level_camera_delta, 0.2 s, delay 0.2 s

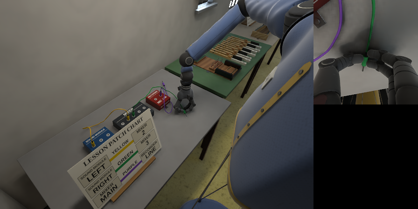R 218 879 869, 6 98 -16, 93 1 37, 7, tips 0 -17 159, 15 13 160, -15 12 161. Base. Camera 1665, 2 69 73, 100 -4 0

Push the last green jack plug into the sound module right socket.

R496481500500504498493t500507497i500496499m500493497 B500500500
